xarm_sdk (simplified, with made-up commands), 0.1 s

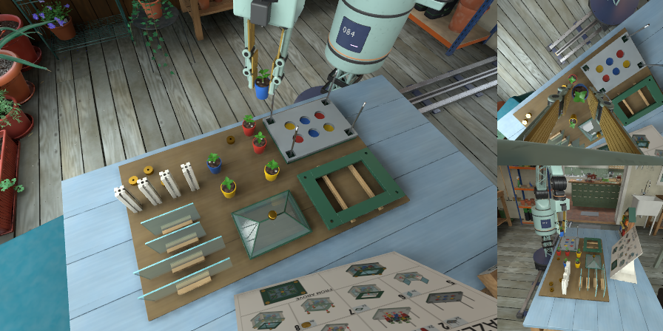R 789 41 243, 3 -1 -100, -33 94 -2, 40. Base. Camera 1188 348 680, -38 -34 -86, -66 75 -1
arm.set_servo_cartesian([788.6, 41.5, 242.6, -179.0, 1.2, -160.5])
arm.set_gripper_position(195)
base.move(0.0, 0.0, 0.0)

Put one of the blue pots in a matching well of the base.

arm.set_servo_cartesian([731.9, 76.5, 238.6, -179.7, 0.1, -160.4])
arm.set_gripper_position(184)
base.move(0.0, 0.1, 0.0)
